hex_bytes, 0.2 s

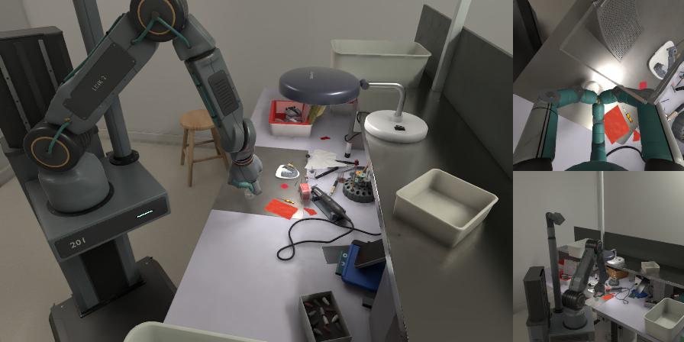R -18 619 833, 11 91 39, 99 -13 1, 5, tips 0 -11 132, 9 5 132, -10 5 132. Camera 664, 0 56 83, 100 0 0

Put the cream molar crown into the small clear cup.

7E87EA85F7F18077B3FFF800800800800800800800800800
